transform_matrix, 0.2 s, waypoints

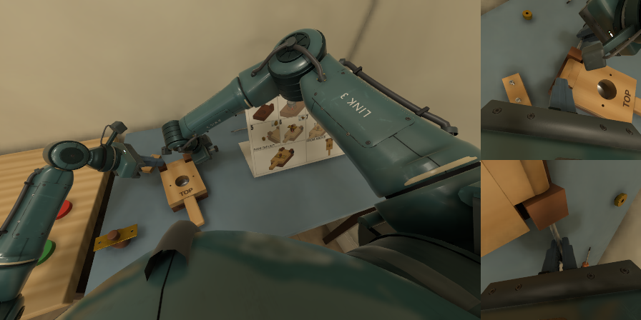R 545 -40 39, 46 -33 -82, 89 18 43, 7. L 512 121 73, 32 -64 -69, -90 -44 -1, 0. Base. Head -18 48. Camera 103 -25 465, 64 -21 -74, -31 -95 0
right matrix: -0.003 0.885 0.465 0.545 0.925 0.179 -0.335 -0.040 -0.379 0.429 -0.820 0.039; gripper: 0.007
left matrix: 0.300 -0.897 0.324 0.512 -0.626 -0.441 -0.643 0.121 0.720 -0.010 -0.694 0.073; gripper: 0.000
base: 0.000 0.000 0.000
head: -0.314 0.839

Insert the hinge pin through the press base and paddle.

right matrix: 0.006 0.887 0.461 0.543 0.927 0.168 -0.336 -0.029 -0.376 0.430 -0.821 0.038; gripper: 0.000
left matrix: 0.309 -0.898 0.314 0.511 -0.634 -0.441 -0.635 0.122 0.709 -0.003 -0.706 0.065
head: -0.312 0.838
